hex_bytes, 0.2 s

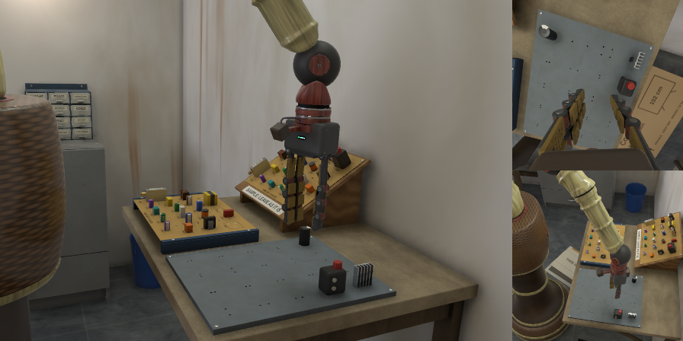R 104 284 851, -1 100 1, 69 1 -73, 45. Camera 412, 1 23 97, 100 -4 0

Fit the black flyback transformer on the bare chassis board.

81CA4D90E7F07F3A8CA8E
